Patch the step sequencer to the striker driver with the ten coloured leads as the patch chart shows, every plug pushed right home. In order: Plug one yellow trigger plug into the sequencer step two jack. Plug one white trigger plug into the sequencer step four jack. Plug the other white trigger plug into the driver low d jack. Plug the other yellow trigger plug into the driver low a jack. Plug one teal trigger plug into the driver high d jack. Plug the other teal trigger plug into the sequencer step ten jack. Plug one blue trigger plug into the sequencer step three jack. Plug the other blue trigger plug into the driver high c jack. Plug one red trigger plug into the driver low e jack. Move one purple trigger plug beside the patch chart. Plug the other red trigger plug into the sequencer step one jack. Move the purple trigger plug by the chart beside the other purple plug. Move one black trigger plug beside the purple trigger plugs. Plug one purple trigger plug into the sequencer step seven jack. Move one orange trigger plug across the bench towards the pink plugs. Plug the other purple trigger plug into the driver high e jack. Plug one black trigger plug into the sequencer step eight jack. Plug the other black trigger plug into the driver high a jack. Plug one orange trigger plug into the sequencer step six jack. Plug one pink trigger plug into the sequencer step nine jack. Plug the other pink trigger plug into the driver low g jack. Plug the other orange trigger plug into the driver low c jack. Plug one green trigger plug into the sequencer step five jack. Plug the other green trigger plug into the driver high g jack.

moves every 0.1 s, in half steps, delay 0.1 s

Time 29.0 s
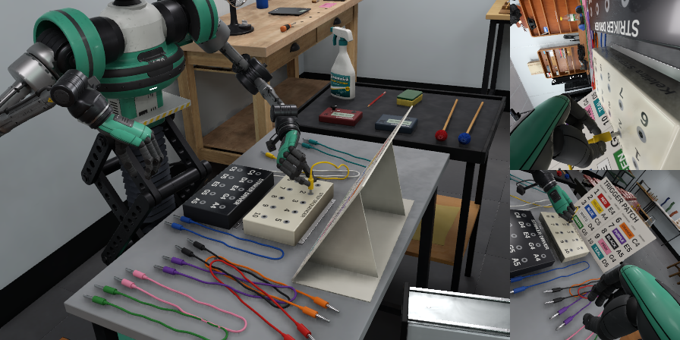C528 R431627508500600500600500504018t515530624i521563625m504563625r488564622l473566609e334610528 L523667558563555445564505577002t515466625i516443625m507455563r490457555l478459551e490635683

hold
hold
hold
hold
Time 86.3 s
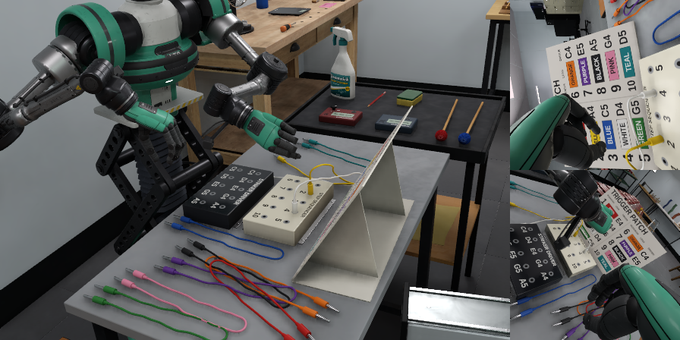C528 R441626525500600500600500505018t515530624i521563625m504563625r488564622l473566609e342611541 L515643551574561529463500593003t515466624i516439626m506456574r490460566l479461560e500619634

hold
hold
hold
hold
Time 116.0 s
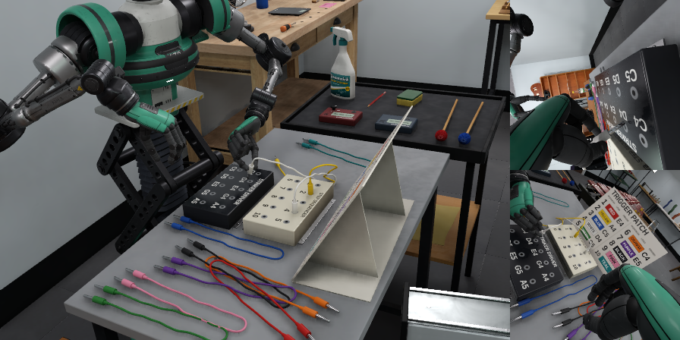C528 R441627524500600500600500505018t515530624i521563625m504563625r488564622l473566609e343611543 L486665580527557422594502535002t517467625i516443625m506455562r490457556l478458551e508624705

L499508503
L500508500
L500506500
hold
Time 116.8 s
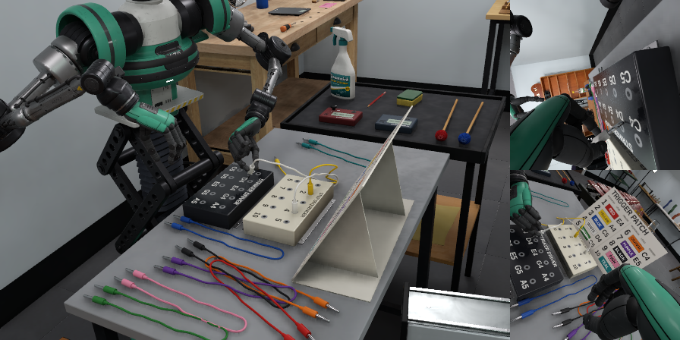C528 R441627524500600500600500505018t515530624i521563625m504563625r488564622l473566609e343611543 L486666580528556422594502535002t516467625i516443625m506455562r490457556l478458551e508625706

L501486497504500502500t501484495
L502478492504500502500
L501472487507500503500
L500474486509500503500
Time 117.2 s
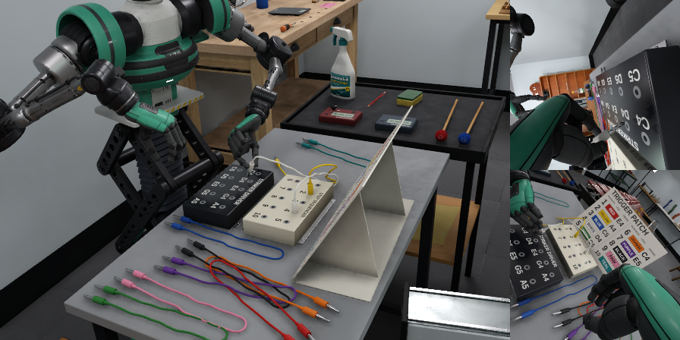C528 R441627524500600500600500505018t515530624i521563625m504563625r488564622l473566609e343611543 L486662579527559424594502535002t517467625i516443625m506455562r490457556l478458551e509624704

L501478487509500503500
L500486493
L501492497
hold
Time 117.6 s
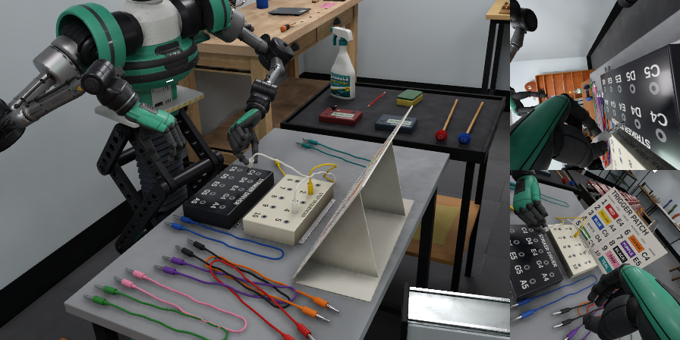C528 R441627524500600500600500505018t515530624i521563625m504563625r488564622l473566609e343611543 L486659577526563427594502535002t517467625i516443625m506455562r490457556l478458551e510625701

hold
Lt500484495
hold
hold
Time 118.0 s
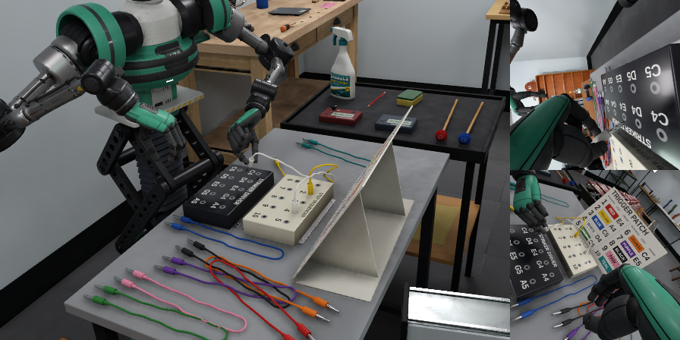C528 R441627524500600500600500505018t515530624i521563625m504563625r488564622l473566609e343611543 L486659577526563426594502535002t516467625i516443625m506455562r490457556l478458551e510625701

hold
L498500501
hold
hold
hold
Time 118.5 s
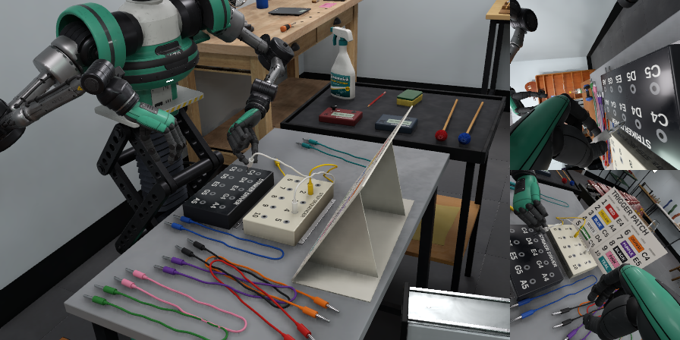C528 R441627524500600500600500505018t515530624i521563625m504563625r488564622l473566609e343611543 L486659577526563426594502535002t516467625i516443625m506455562r490457556l478458551e510625701

Lt499484494
hold
hold
hold
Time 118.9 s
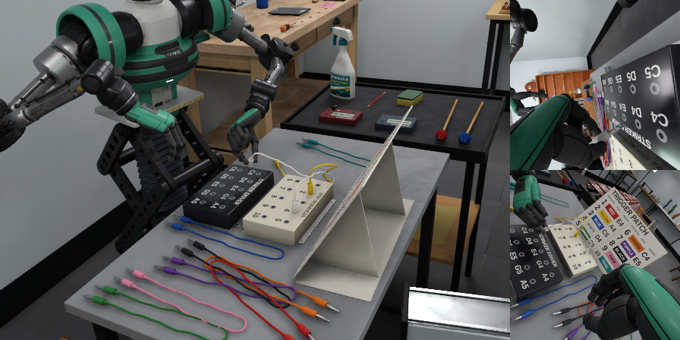C528 R441627524500600500600500505018t515530624i521563625m504563625r488564622l473566609e343611543 L486659577526563426594502535002t515467625i516443625m506455562r490457556l478458551e510625701

hold
hold
hold
hold
hold
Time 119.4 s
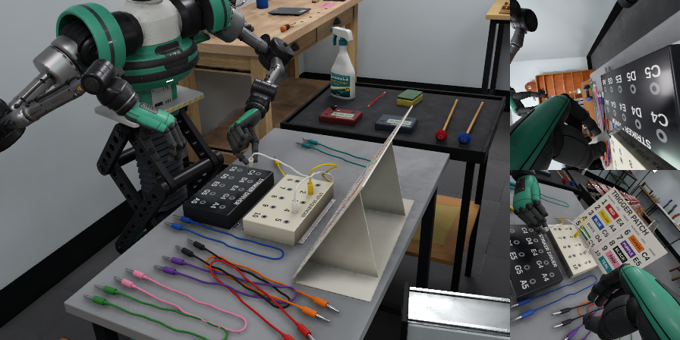C528 R441627524500600500600500505018t515530624i521563625m504563625r488564622l473566609e343611543 L486659577526563426594502535002t515467625i516443625m506455562r490457556l478458551e510625701

L498502501497500492500
L497506502491500484500
L495510503488500479500
L493514505487500477500
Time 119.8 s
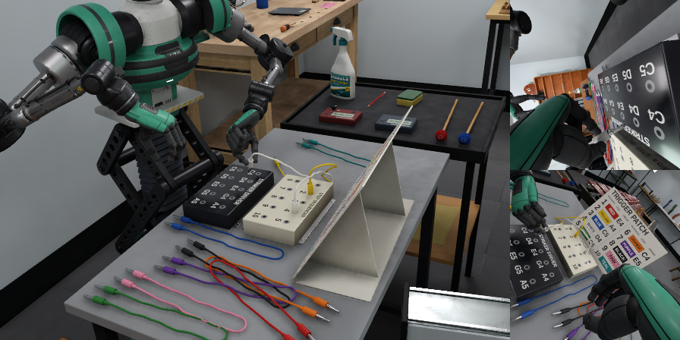C528 R441627524500600500600500505018t515530624i521563625m504563625r488564622l473566609e343611543 L485660577531556423594495535002t515467625i516443625m506455562r490457556l478458551e508626703

L495520503491500484500
L498524501
L502520499
L500514500
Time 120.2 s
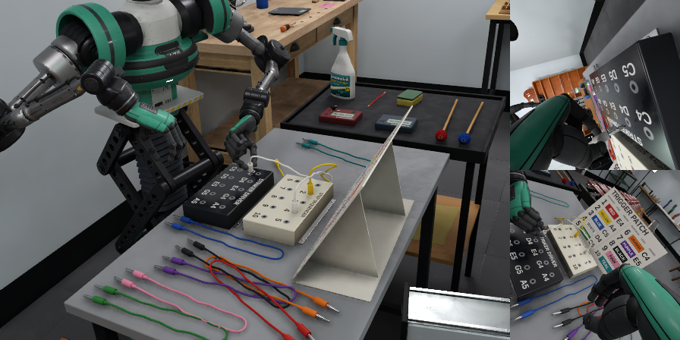C528 R441627524500600500600500505018t515530624i521563625m504563625r488564622l473566609e343611543 L485664578535551421593490535002t515467625i516443625m506455562r490457556l478458551e506627704

L498510501
L498508501
L500504500t502484495
hold
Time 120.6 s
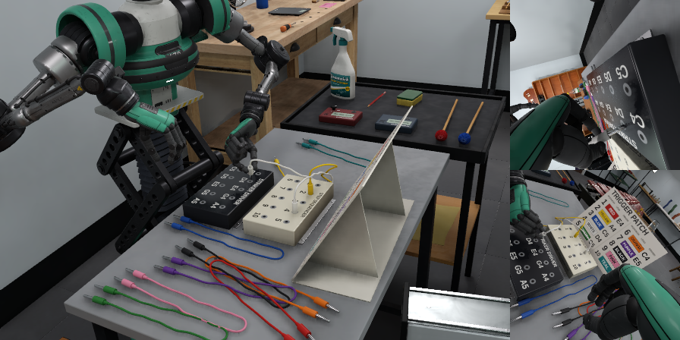C528 R441627524500600500600500505018t515530624i521563625m504563625r488564622l473566609e343611543 L485666578535551421593490535002t514466624i516443625m506455562r490457556l478458551e506627704

hold
L501498502
L501494502
L502486499497502502500
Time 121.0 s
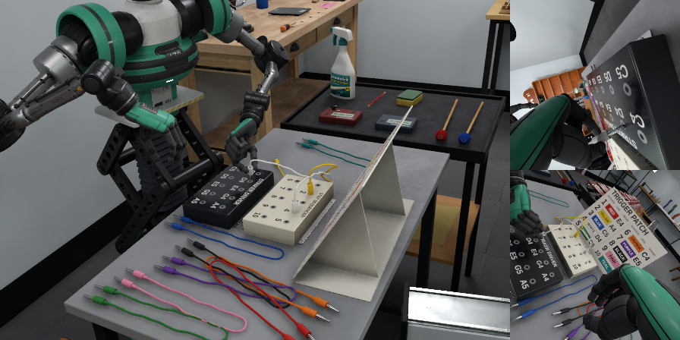C528 R441627524500600500600500505018t515530624i521563625m504563625r488564622l473566609e343611543 L485665578535551421593490535002t514466625i516443625m506455562r490457556l478458551e506627704

L503478498493502507500
L503476498490502514500
L504476495490500517500
L504480495490500514500e507490503
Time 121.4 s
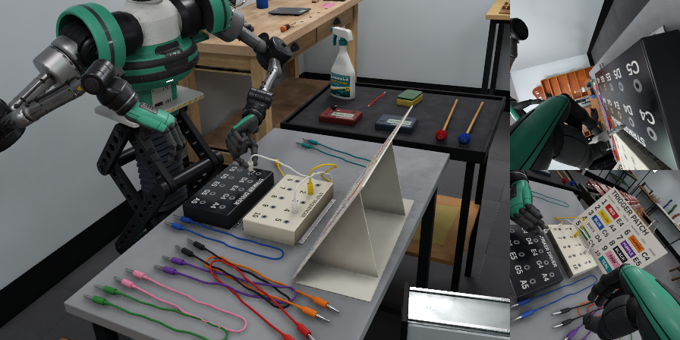C528 R441627524500600500600500505018t515530624i521563625m504563625r488564622l473566609e343611543 L485661577531549419594498534002t515467625i516443625m506455562r490457556l478458551e508625704

L503486498492500510500
L502494499
hold
hold
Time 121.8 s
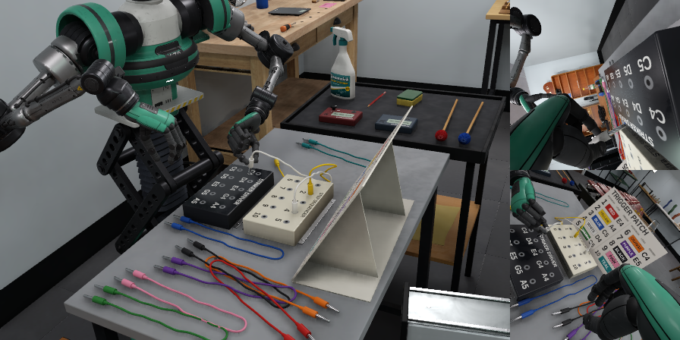C528 R441627524500600500600500505018t515530624i521563625m504563625r488564622l473566609e343611543 L486659576528548417594505535002t515467625i516443625m506455562r490457556l478458551e509623705

hold
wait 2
L498504504489500495500
L496512508482500491500
L495520511479498490500e491502516
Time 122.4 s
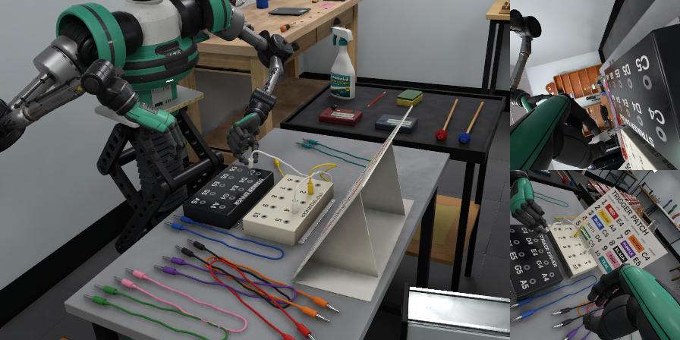C528 R441627524500600500600500505018t515530624i521563625m504563625r488564622l473566609e343611543 L485660577529543415594505534002t515467625i516443625m506455562r490457556l478458551e509623705

L497522509482498491500e474520515
L499524506488498493500e467526513
L498518501495500496500e475522505
L500514500
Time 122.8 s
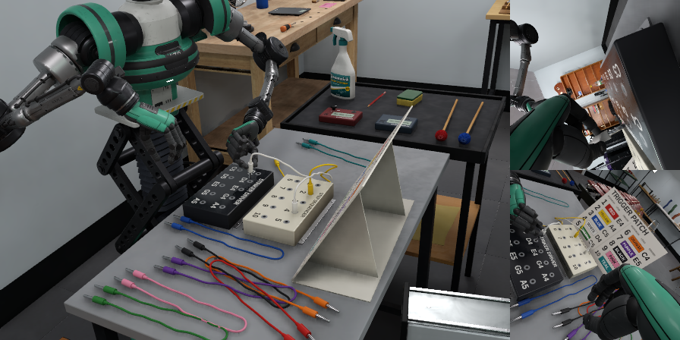C528 R441626524500600500600500505018t515530624i521563625m504563625r488564622l473566609e343610543 L485664578531532411594504535002t515467625i516443625m506455562r490457556l478458551e504626709

L500510500
L500506500
hold
hold
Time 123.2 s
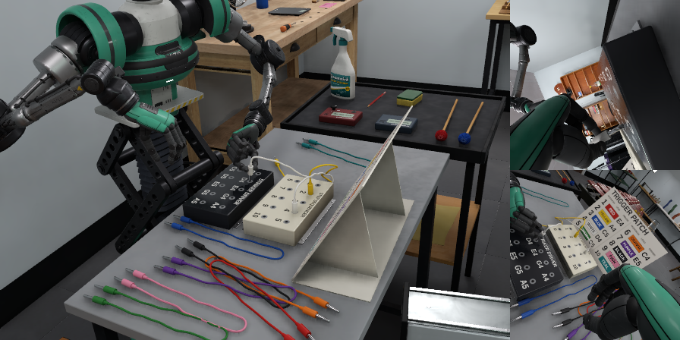C528 R441627524500600500600500505018t515530624i521563625m504563625r488564622l473566609e343611543 L485666578531532411594504534002t515467625i516443625m506455562r490457556l478458551e503628709

hold
L500494500
L500490500503500501500t503484495
L501486497508500502500e542466483
L499486496514502503500e541466482
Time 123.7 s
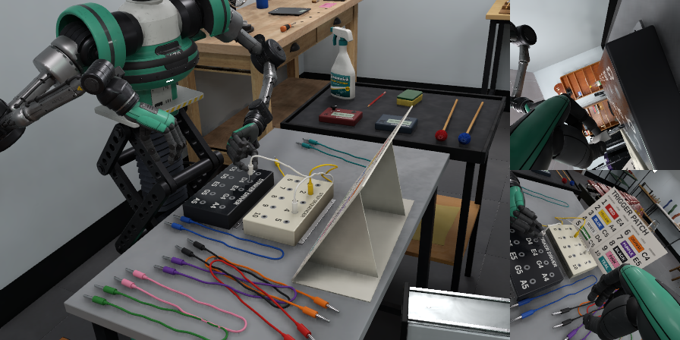C528 R441627524500600500600500505018t515530624i521563625m504563625r488564622l473566609e343611543 L485665578531533411594504534002t515467625i516443625m506455562r490457556l478458551e504627708

L500484493519502504500e520486484
L502486492529500504500
L505486489536500507500
L507488488539498507500
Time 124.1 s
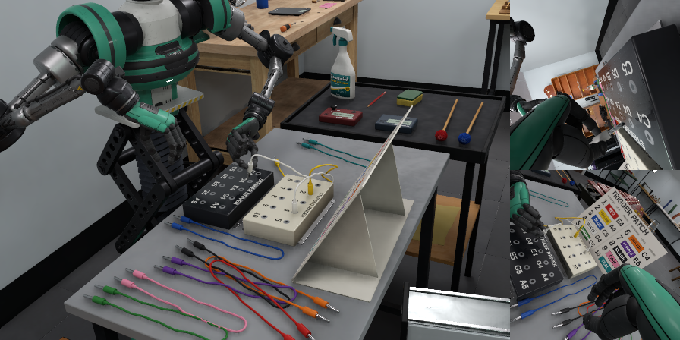C528 R441627524500600500600500505018t515530624i521563625m504563625r488564622l473566609e343611543 L485662577530546416594501534002t516467625i516443625m506455562r490457556l478458551e509624705

L505486487539498507500
L504486488539498507500
L505488489535498505500
L503492493527498504500
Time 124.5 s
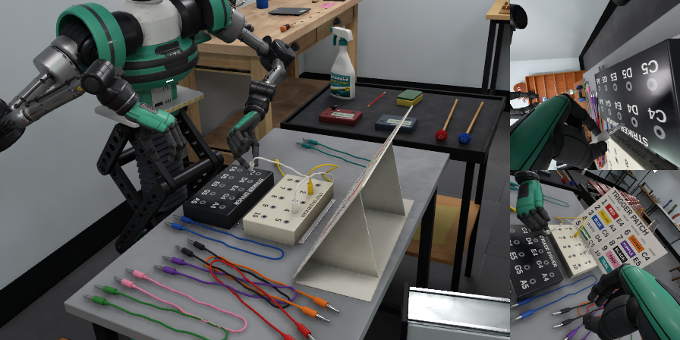C528 R441627524500600500600500505018t515530624i521563625m504563625r488564622l473566609e343611543 L486661575528568432594496535002t516467625i516443625m506455562r490457556l478458551e511625695

L499494496517500503500
L499496498
L502498499503500501500t500483495
hold
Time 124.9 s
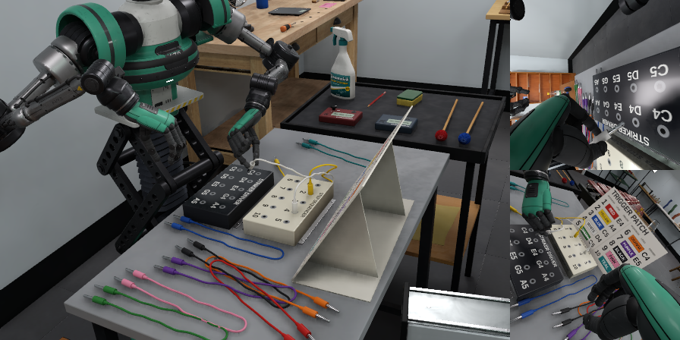C528 R441627524500600500600500505018t515530624i521563625m504563625r488564622l473566609e343611543 L486660574527577442594493534002t516467625i516443625m506455562r490457556l478458551e513625689

hold
hold
L496502505491500497500
L494504509481502494500
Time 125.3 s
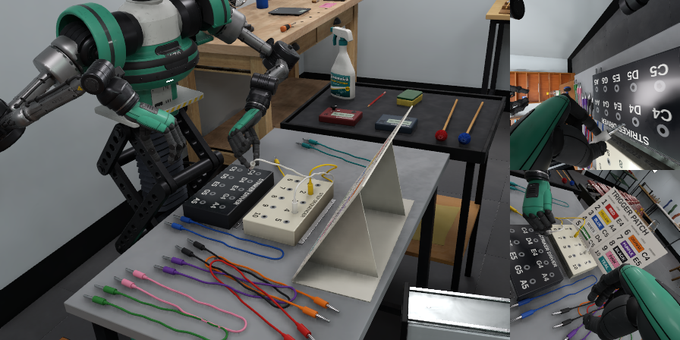C528 R441627524500600500600500505018t515530624i521563625m504563625r488564622l473566609e343611543 L487660574527577443594493535002t516466625i516443625m506455562r490457556l478458551e513625689

L495506513473502489500
L495506513469502487500
L495508513468502485500
L495510513468504485500
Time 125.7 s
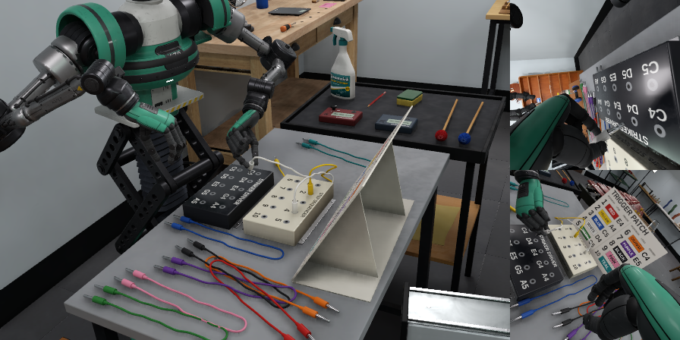C528 R441627524500600500600500505018t515530624i521563625m504563625r488564622l473566609e343611543 L486661576531565430593493535002t516467625i516443625m506455562r490457556l478458551e511625697

L495514511475502488500
L497518507483502492500
L498518504
L499516503497500499500
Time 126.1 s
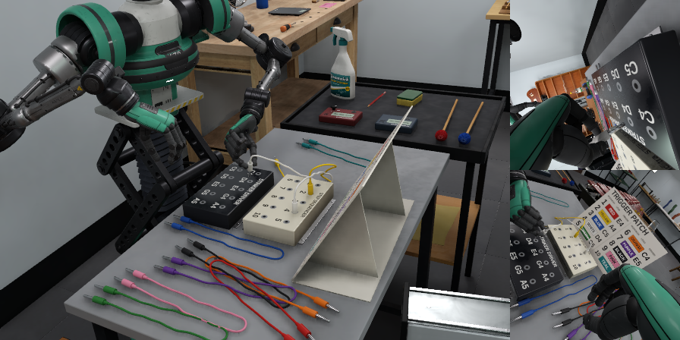C528 R441627524500600500600500505018t515530624i521563625m504563625r488564622l473566609e343611543 L485663578534549420593491535002t515467625i516443625m506455562r490457556l478458551e508625704

L500512500
L500510500
hold
hold
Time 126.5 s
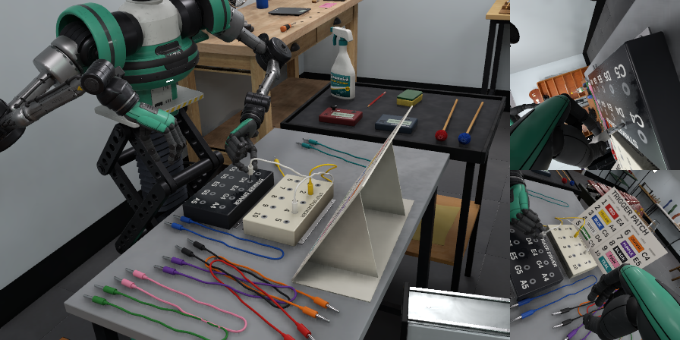C528 R441627524500600500600500505018t515530624i521563625m504563625r488564622l473566609e343611543 L485665578534547419593492535002t515466625i516443625m506455562r490457556l478458551e507625704

hold
L500498500
L500490500503500501500
L502478496506500505500
L506470491510500510500
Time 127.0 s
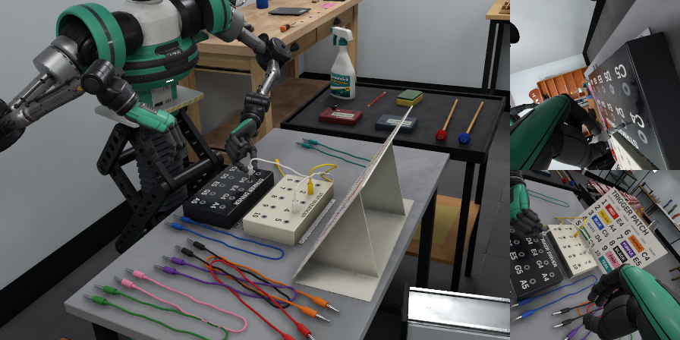C528 R441627524500600500600500505018t515530624i521563625m504563625r488564622l473566609e343611543 L485664578534549419593492535002t515466625i516443625m506455562r490457556l478458551e508625704

L505472489511500512500
L503480491508500509500
L502488496503500505500
hold
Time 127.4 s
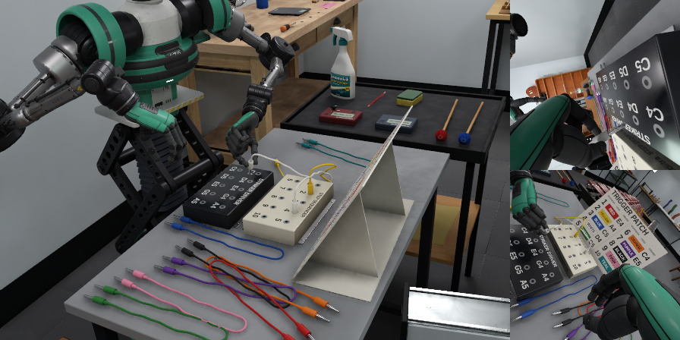C528 R441627524500600500600500505018t515530624i521563625m504563625r488564622l473566609e343611543 L485660576531555423594496534002t515466625i516443625m506455562r490457556l478458551e510624701

hold
hold
hold
hold
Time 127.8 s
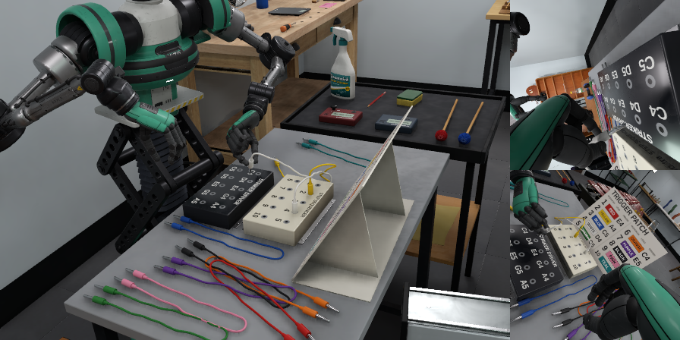C528 R441627524500600500600500505018t515530624i521563625m504563625r488564622l473566609e343611543 L486659576530556423594497534002t515466625i516443625m506455562r490457556l478458551e511624701

hold
hold
hold
hold
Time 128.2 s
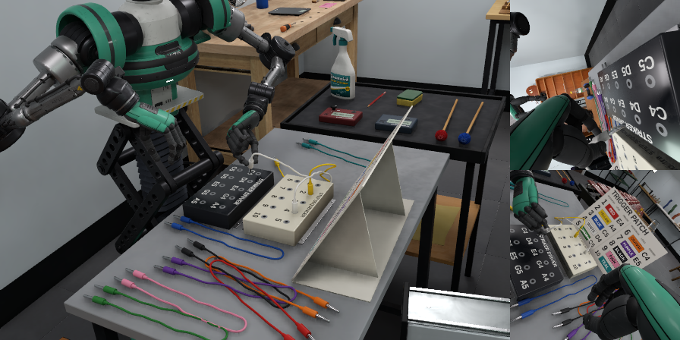C528 R441627524500600500600500505018t515530624i521563625m504563625r488564622l473566609e343611543 L486659576530556423594497534002t515466625i516443625m506455562r490457556l478458551e511624701

hold
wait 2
L499504503492500498500
L497508507481500496500
L495512511472500495500
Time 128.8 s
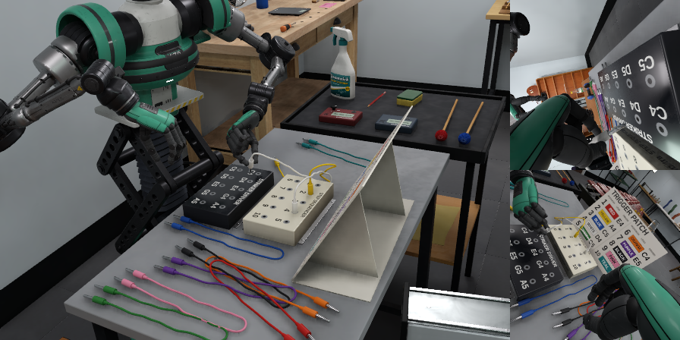C528 R441627524500600500600500505018t515530624i521563625m504563625r488564622l473566609e343611543 L486660576531553421594497534002t515466625i516443625m506455562r490457556l478458551e510623703

L494512509469502494500
L496516508477502494500
L501518504485500496500
L501520502
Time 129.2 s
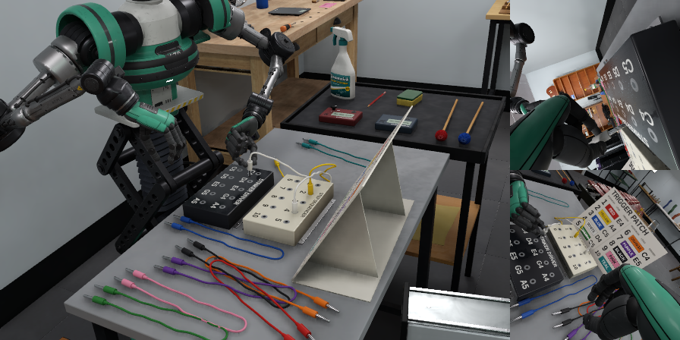C528 R441627524500600500600500505018t515530624i521563625m504563625r488564622l473566609e343611543 L485662578531538413594500534002t515466625i516443625m506455562r490457556l478458551e511621705

L500516500
L498512501500500500500
L498508501
hold
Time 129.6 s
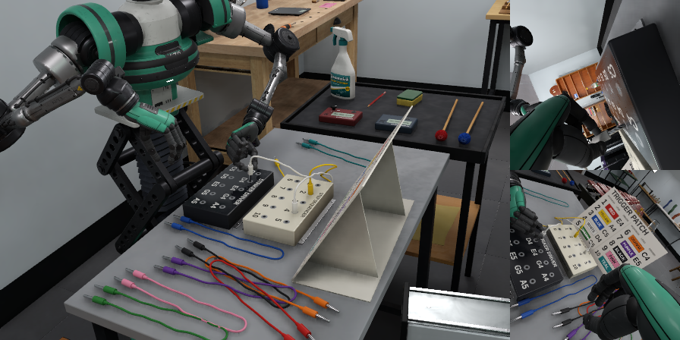C528 R441627524500600500600500505018t515530624i521563625m504563625r488564622l473566609e343611543 L485665578532535412594501534002t515466625i516443625m506455562r490457556l478458551e514617703

hold
Lt504484495i503514495
hold
hold
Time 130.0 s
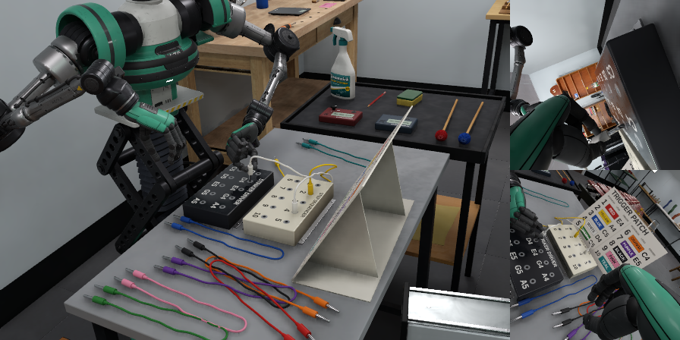C528 R441627524500600500600500505018t515530624i521563625m504563625r488564622l473566609e343611543 L485665578532534412594501535002t514466625i516443625m506455562r490457556l478458551e515617703

L499500503502500503500
L499496506503500505500
L501498504
L501504504
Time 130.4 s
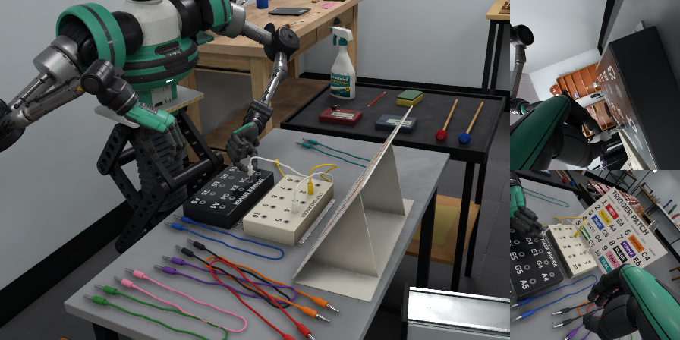C528 R441627524500600500600500505018t515530624i521563625m504563625r488564622l473566609e343611543 L485665578532536412594502535002t516466625i518443626m506455562r490457556l478458551e515616703

L501508502
L500508500
hold
hold
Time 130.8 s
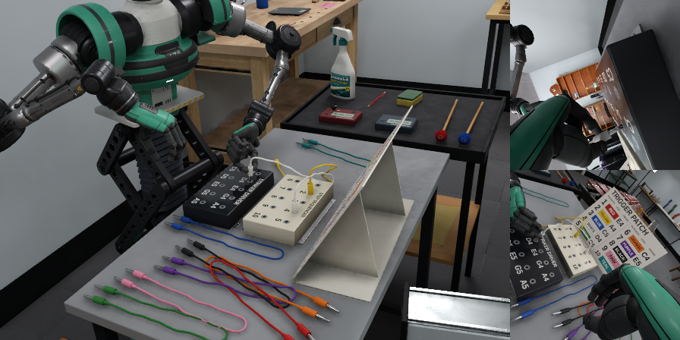C528 R441627524500600500600500505018t515530624i521563625m504563625r488564622l473566609e343611543 L485666578532536412594502535002t516466625i518443626m506455562r490457556l478458551e516615702

hold
L499496503
L498490501498502501500
L499490496
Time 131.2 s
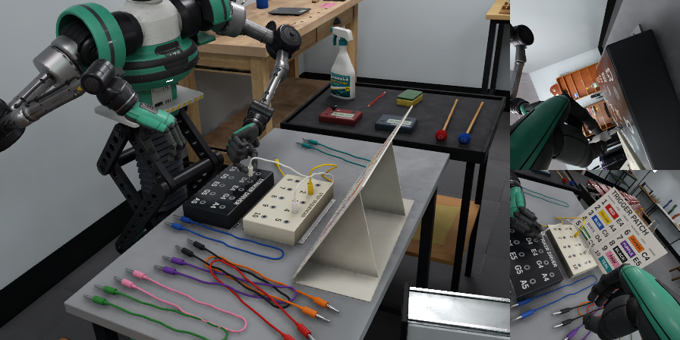C528 R441627524500600500600500505018t515530624i521563625m504563625r488564622l473566609e343611543 L485666579532536412594502535002t516466625i517443626m506455562r490457556l478458551e516615702

L500494490
L499502491
L499506496
L499508498
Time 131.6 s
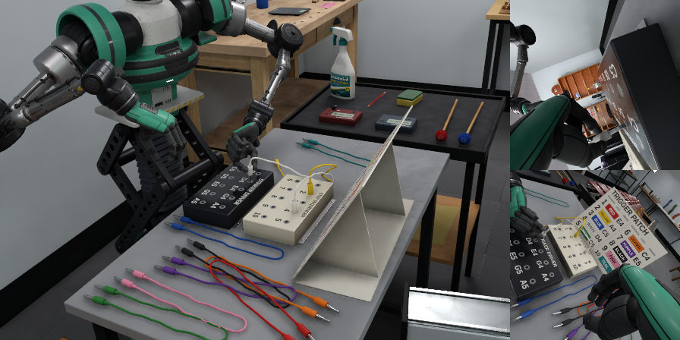C528 R441627524500600500600500505018t515530624i521563625m504563625r488564622l473566609e343611543 L485665577531535412594503534002t516466625i518443626m506455562r490457556l478458551e518613700

L500508500
hold
hold
hold
